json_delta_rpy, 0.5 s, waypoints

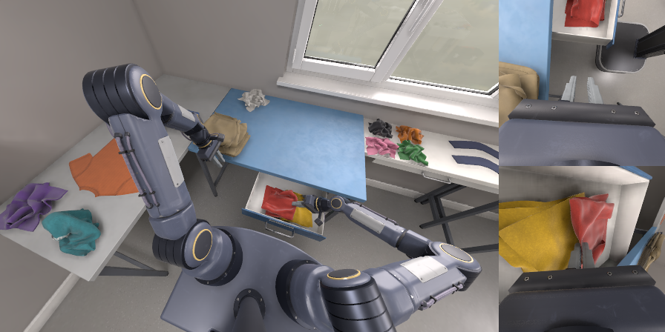R 416 -103 724, 6 71 -71, -4 71 70, 3. L 417 288 927, 0 -38 -93, -100 0 0, 21. Base. Camera 40 22 1555, 53 18 -83, 32 -95 0

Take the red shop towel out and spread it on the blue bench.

{"right": {"position": {"x": 0.3, "y": 0.4, "z": 0.7}, "rotation": {"roll": 0.0, "pitch": 0.1, "yaw": 0.0}, "grip": 0.15}, "left": {"position": {"x": 0.0, "y": 0.1, "z": 0.0}}, "base": {"forward": -0.2, "left": -0.1, "turn_left": 0.0}}
